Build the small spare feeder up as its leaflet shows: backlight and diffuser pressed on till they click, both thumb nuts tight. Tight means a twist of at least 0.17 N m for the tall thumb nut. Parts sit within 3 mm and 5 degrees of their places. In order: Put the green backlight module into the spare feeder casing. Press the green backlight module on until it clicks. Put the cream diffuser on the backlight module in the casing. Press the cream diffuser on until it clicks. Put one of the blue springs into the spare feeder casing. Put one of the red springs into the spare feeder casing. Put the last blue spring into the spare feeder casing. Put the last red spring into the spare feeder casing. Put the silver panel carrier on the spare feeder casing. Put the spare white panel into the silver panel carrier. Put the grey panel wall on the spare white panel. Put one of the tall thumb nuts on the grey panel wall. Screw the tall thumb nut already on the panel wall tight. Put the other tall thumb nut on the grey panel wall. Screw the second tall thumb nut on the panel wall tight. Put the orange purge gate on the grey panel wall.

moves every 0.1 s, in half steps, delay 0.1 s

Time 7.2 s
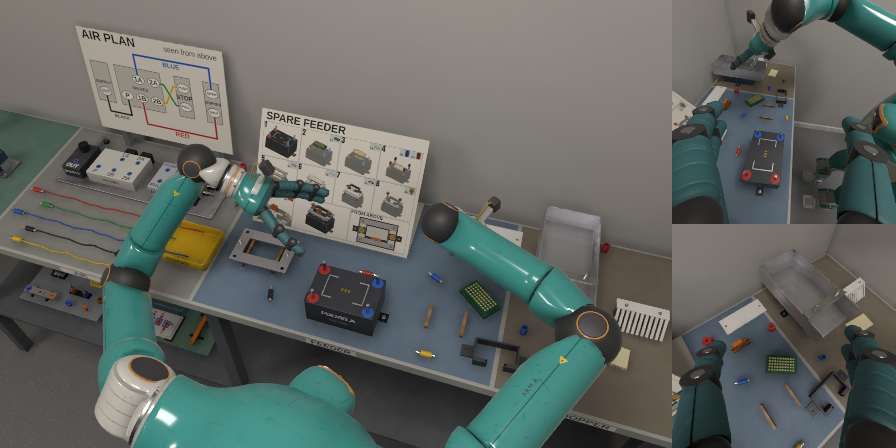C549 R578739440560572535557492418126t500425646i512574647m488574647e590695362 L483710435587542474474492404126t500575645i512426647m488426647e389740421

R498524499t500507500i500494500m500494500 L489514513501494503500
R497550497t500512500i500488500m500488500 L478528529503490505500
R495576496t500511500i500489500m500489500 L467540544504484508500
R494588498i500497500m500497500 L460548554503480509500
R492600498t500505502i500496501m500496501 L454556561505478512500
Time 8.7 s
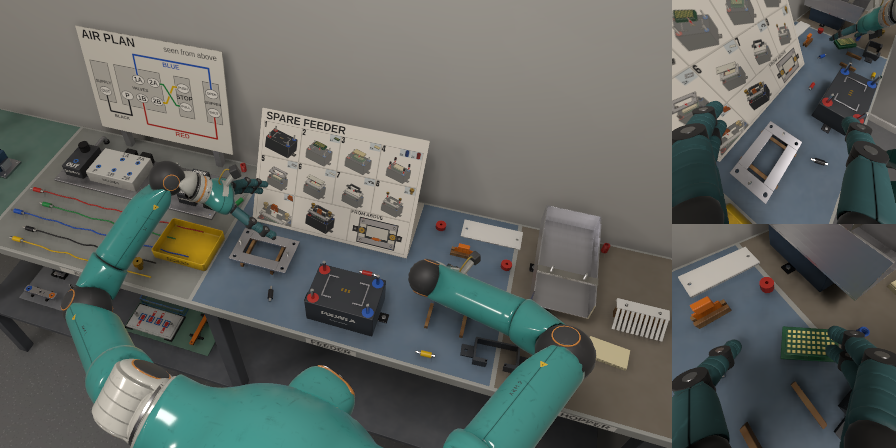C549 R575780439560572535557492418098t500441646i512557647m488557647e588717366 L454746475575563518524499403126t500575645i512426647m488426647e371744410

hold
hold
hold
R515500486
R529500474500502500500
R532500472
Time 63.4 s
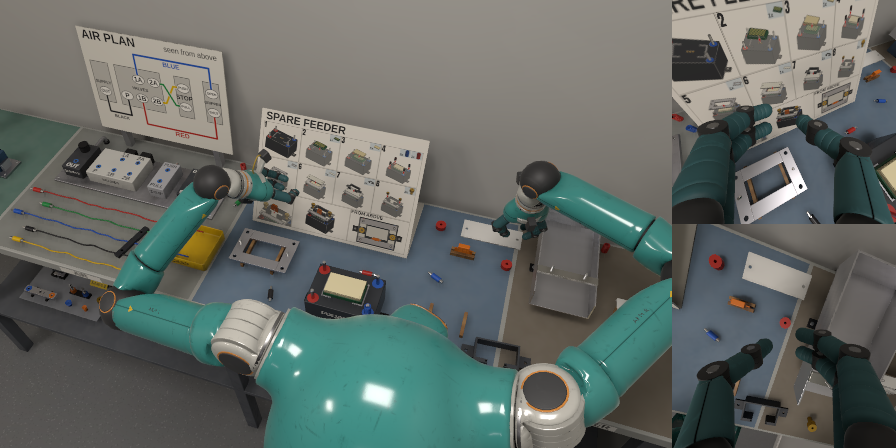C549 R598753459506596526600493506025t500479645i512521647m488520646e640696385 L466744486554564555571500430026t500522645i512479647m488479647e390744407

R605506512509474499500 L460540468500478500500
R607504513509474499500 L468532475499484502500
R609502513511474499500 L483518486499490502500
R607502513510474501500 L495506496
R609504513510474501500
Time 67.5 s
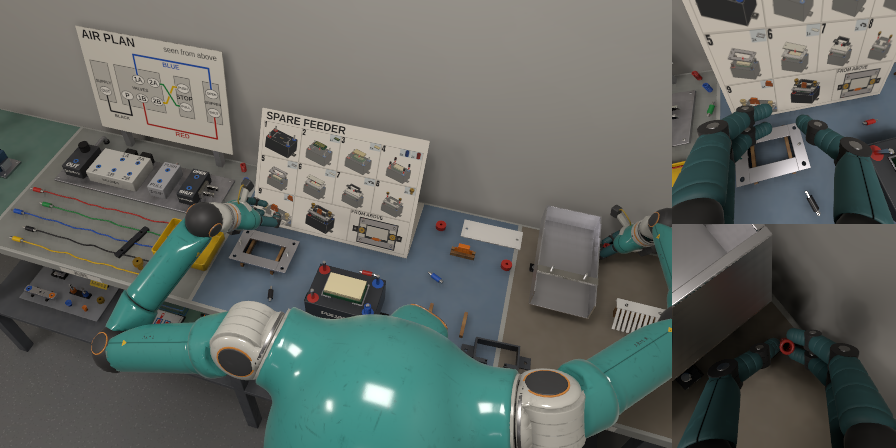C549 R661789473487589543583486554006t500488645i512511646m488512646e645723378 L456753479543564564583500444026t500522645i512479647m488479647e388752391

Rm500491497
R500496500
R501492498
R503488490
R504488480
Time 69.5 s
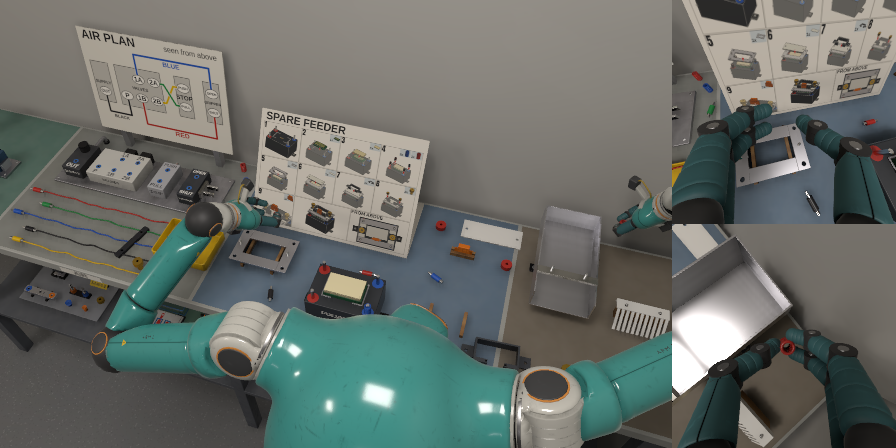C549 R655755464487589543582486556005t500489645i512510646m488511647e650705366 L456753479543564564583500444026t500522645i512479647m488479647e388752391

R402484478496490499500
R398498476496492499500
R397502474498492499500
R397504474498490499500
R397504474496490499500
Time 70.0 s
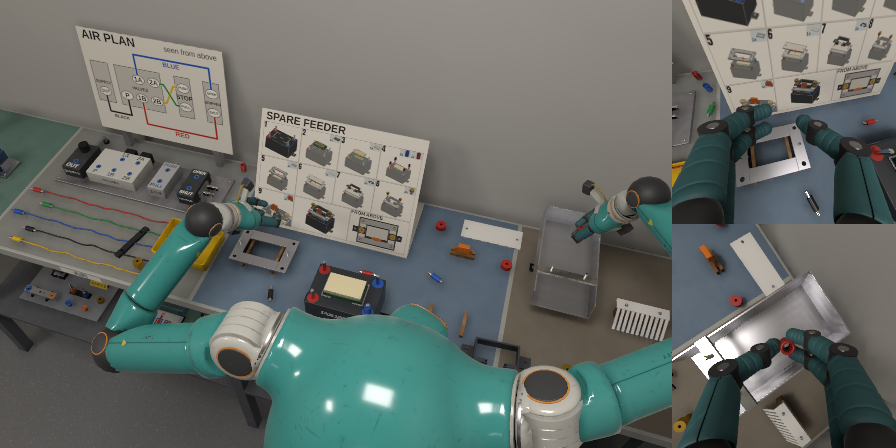C549 R628753457485591540577485563005t500489645i512510646m488511647e651701361 L456753479543564564583500444026t500522645i512479647m488479647e388752391

R398504476496490499500e495490517
R398504476496490499500e493490523
R396506476496490499500e491496529
R395504475496490499500e487498536
R397506474496490499500e485498541
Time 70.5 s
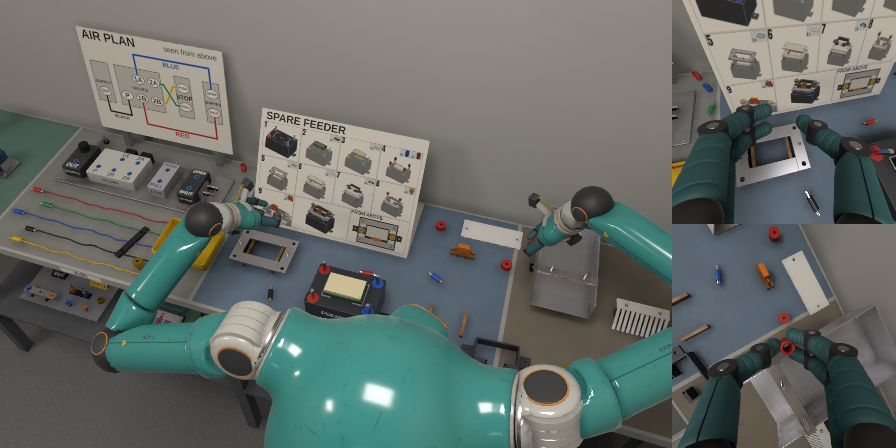C549 R598754450483592535570486570005t500489645i512510646m488511647e649699368 L456753479543564564583500444026t500522645i512479647m488479647e388752391

R397506474496490499500
R399506475496490499500
R398502476499490497500
R396504476499490497500
R396506476498490499500
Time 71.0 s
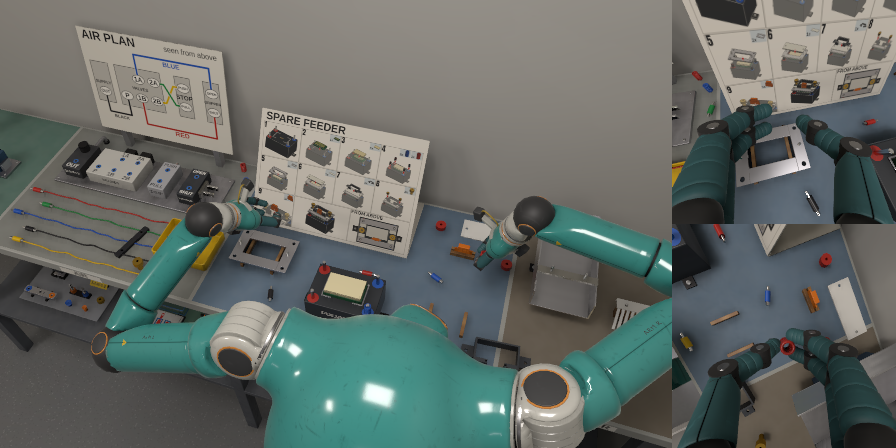C549 R573755444482593532564486576005t500489645i512510646m488511647e644699379 L456753479543564564583500444026t500522645i512479647m488479647e388752391

R398504476496490499500
R399506475497490497500e439492573
R403504476499492497500
R409504478498492499500
R424504480498492499500
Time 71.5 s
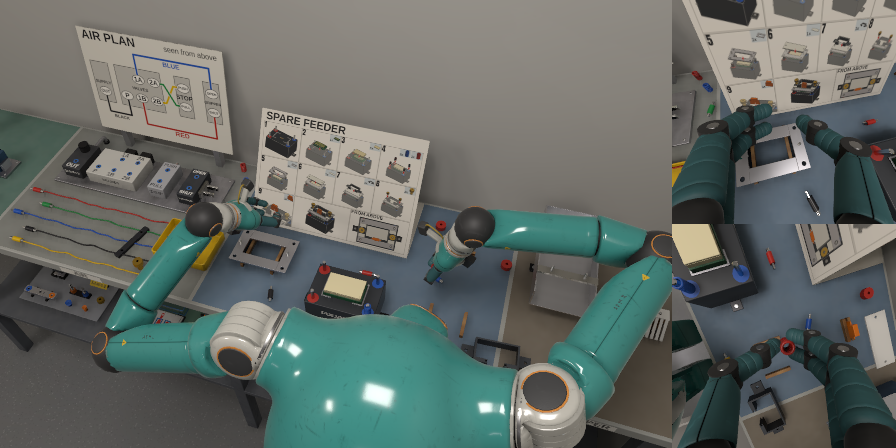C549 R546757437482594528557487581005t500489645i512510646m488511647e629698399 L456753479543564564583500444026t500522645i512479647m488479647e388752392

R445504487
R471500493500498500500 L500500500
R490500497
hold
hold
B500501500
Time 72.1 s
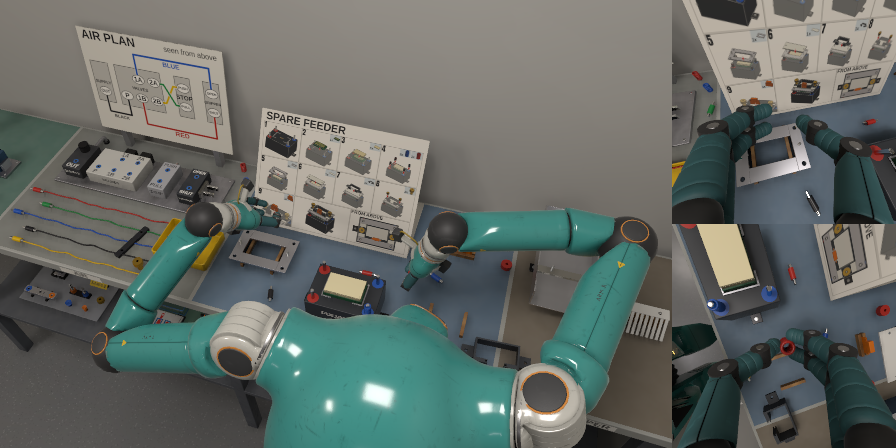C549 R536757435481594527554487583005t500489645i512510646m488511647e620698407 L456753479543564564583500444026t500522645i512479647m488479647e388752391

B500505500
B500511500
B500517499
B500522499
Ri500494498m500491496 B500526499
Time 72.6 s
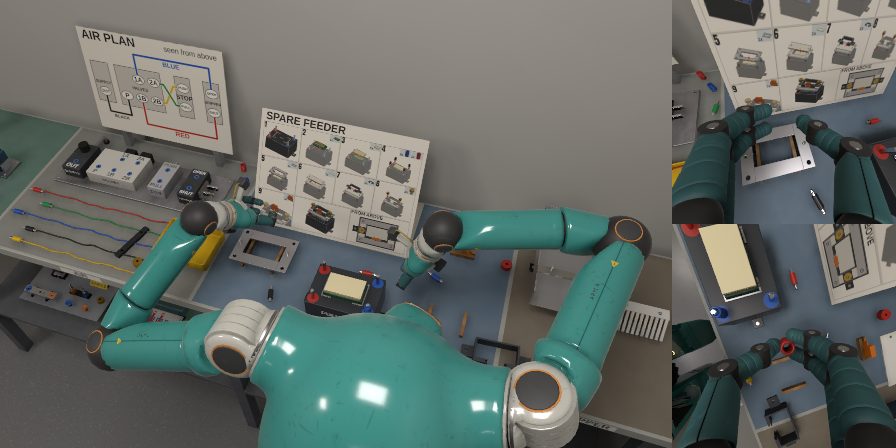C549 R532757436481594527554487583005t500489645i512510646m488511647e616698408 L452753480543564564583501444026t500522645i512479647m488479647e384752393

B500530500
B500533500
B500535499
B499536499
B499536499
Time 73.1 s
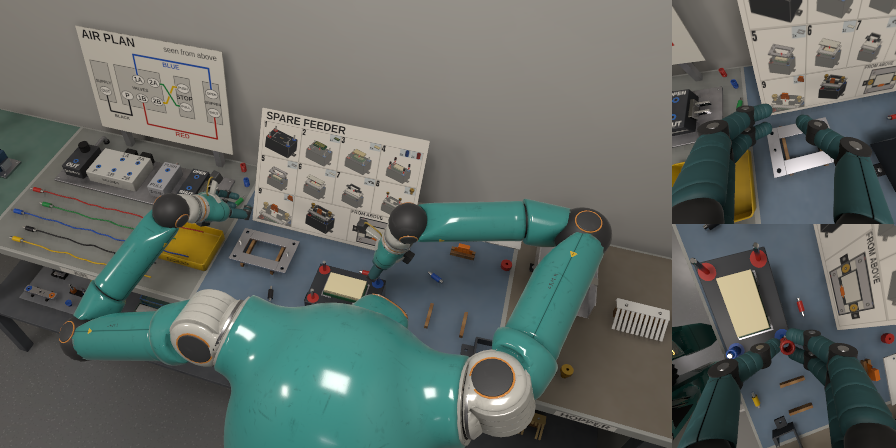C549 R516757441481594527554487583005t500489645i512510646m488511646e600698413 L437753486543564564583500444026t500522645i512479647m488479647e369752399

B500535499
B500534499
B500531499
B500528500
B500524500
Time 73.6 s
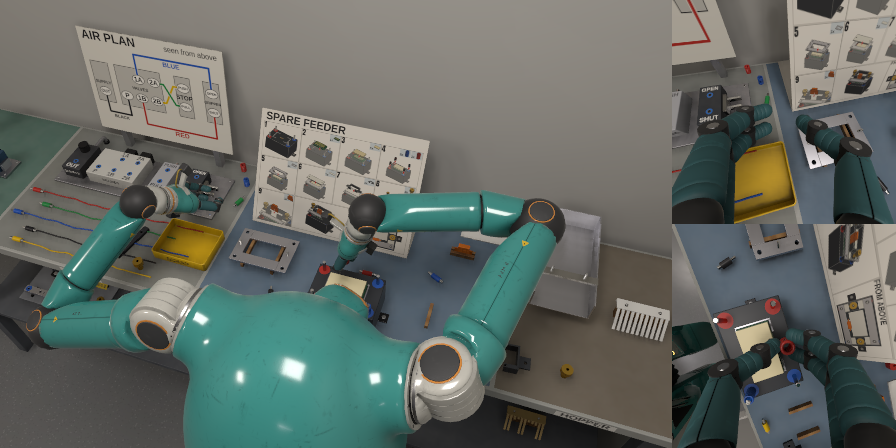C549 R497757448481594527555487583005t500489645i512510646m488511646e580698420 L418754493543564563583500444026t500522645i512479647m488479647e348752406

B500519500
B500513499
B500508499
hold
hold
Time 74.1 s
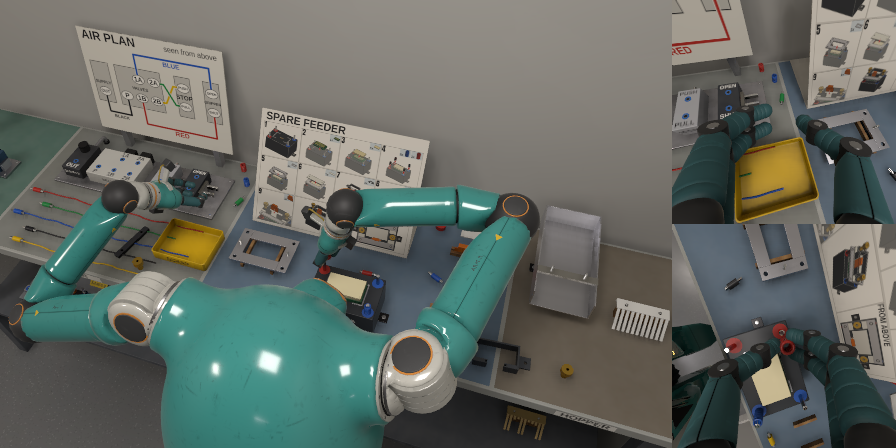C549 R490757451481594527555487583005t500489645i512510646m488511646e574698422 L411754496543564563582500443026t500522645i512479647m488479647e342752409

R497510501
R492522506
R489526507497500501500
R490522505
R495514503
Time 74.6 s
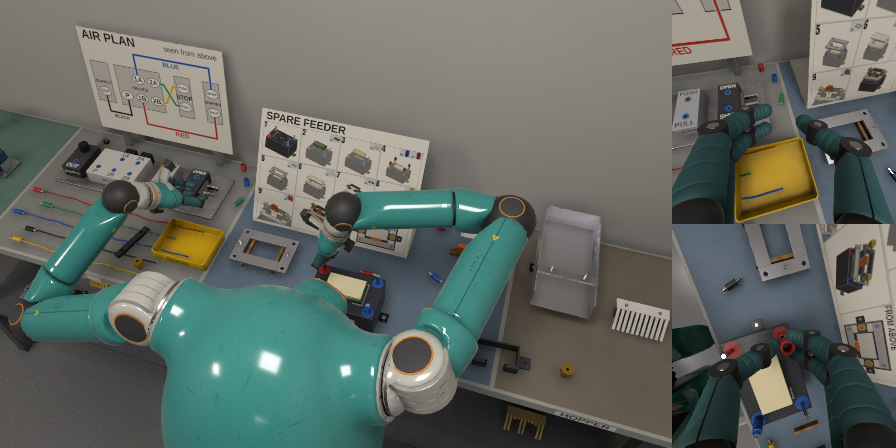C549 R489761451481595526555488583005t500489645i512510646m488511646e573701423 L411754495543564563582500443026t500522645i512479647m488479647e343752409

R497510501
R500510500
R500512500
R501512498
R500512500
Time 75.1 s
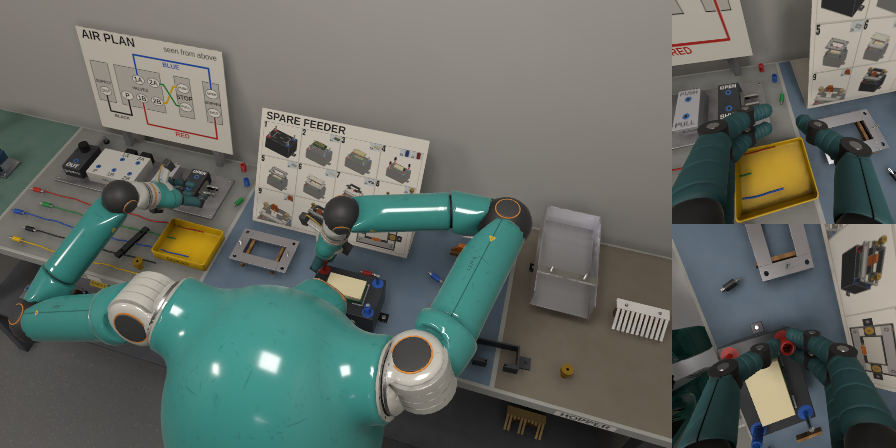C549 R488764452481595526555488583005t500489645i512510646m488511646e572703424 L411753495543564563582500443026t500522645i512479647m488479647e342752409

hold
hold
hold
R501512498
R501524498
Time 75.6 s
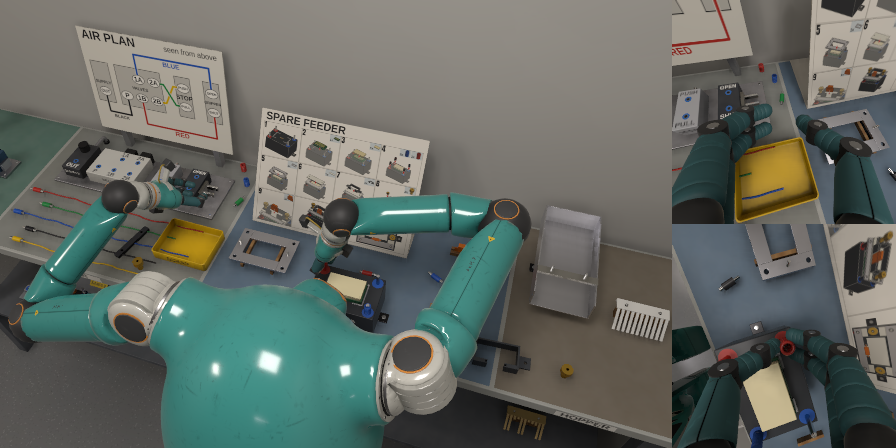C549 R488766452481595526555488583005t500489645i512510646m488511646e572705424 L411753495543564563582500443026t500522645i512479647m488479647e342752409

R501528498
R502522501
R502514501
hold
hold
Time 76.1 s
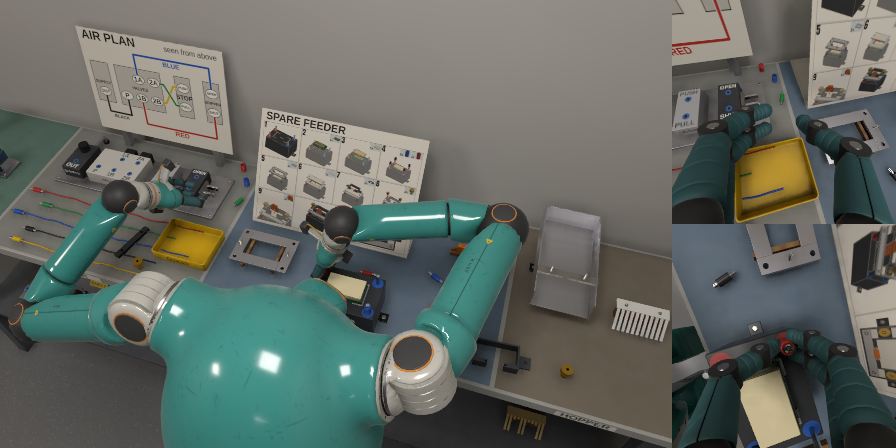C549 R488771452481595526555488583005t500489645i512510646m488511646e572708424 L411753495543564563582500443026t500522645i512479647m488479647e342752409

hold
R503500499t500504498i500497499m500495498 L510506522495500503500
Rt500500501i500500501m500499500 L522514545490500505500
R502500501t500498500i500501500m500501500 L532520567486500510500
Rt500497500i500503500m500503500 L536524580483500514500
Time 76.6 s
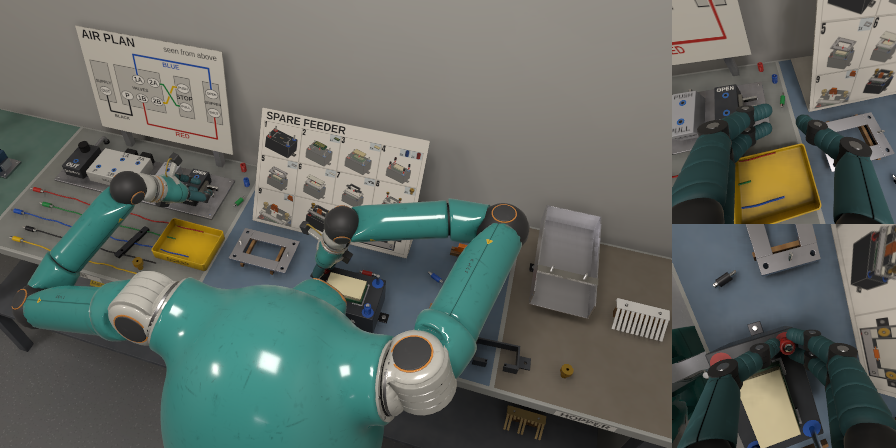C549 R488771452481595526555488583007t500487646i512511647m488512646e572708424 L415757504541570559582500443026t500522645i512479647m488479647e344747420

R500498500t500497499i500504499m500504500 L541526590481500515500e545464617
R500494500t500492500i500509499m500508500 L542530593479500514500e564478617
R500490500t500484500i500517499m500516500 L544536593474500517500e581488616
R500486500500498500500t500478500i500523500m500522500 L545540590471500518500e596492610
R500480500t500482500m500518500 L542542572471500520500e598492594
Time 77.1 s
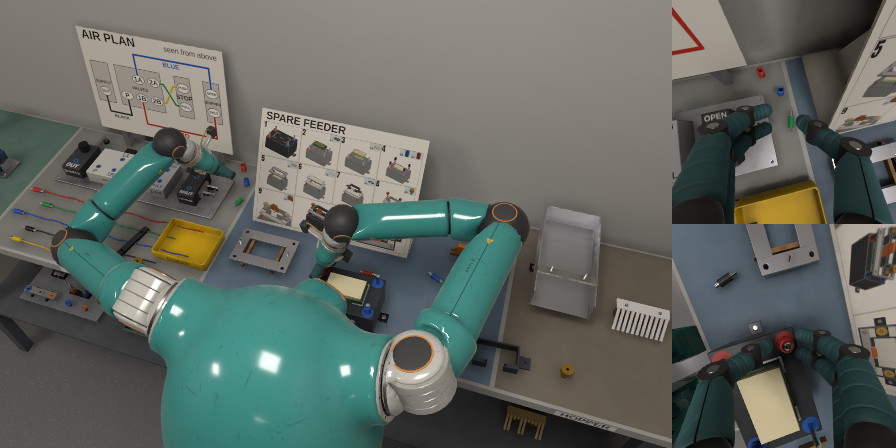C549 R488770452481595526555488583031t500475645i512523646m488523646e572707424 L424765526530585543582500443026t500522645i512479647m488479647e357741445

R500472500 L537542556473500521500
R502464501m500505500 L530540537473500519500
R509456499499502502500 L523534526478500516500
R537456497503506505500 L517526518483500514500
R568464492505508510500 L512520510488500511500
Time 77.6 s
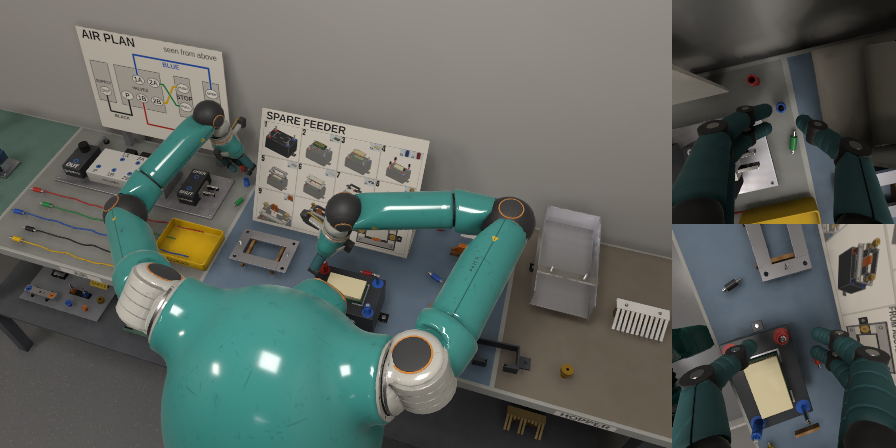C549 R492759452480594527556488582059t500461645i512538646m488538646e576701421 L432776538514597520583500444026t500522645i512479647m488479647e383738466

R590474488506510514500 L507508504494500505500
R598482489506512514500e594498395 L504502501
R600488488506512514500e585496384
R602490488506512514500
R604492489506512514500
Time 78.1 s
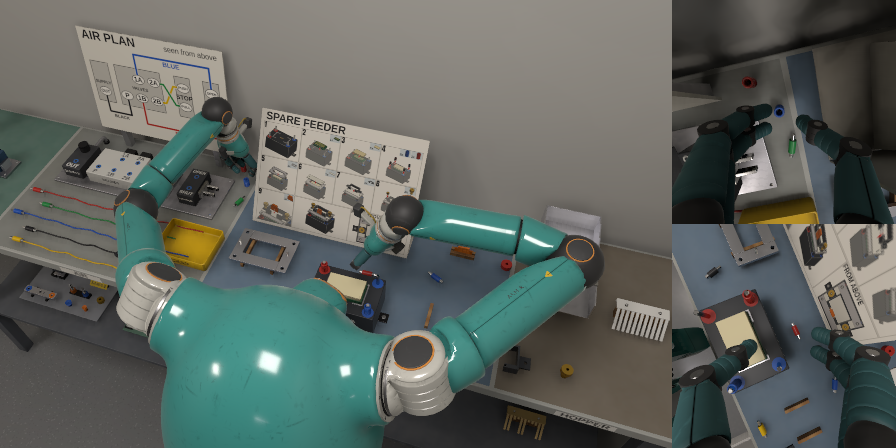C549 R515754449472589535565491576059t500461645i512538646m488538646e596700399 L433777538512598517583500444026t500522645i512479647m488479647e386737468

R604488489508512515500
R602490488508512515500
R602490490508512515500
R602490490508512513500
R604492491508514513500
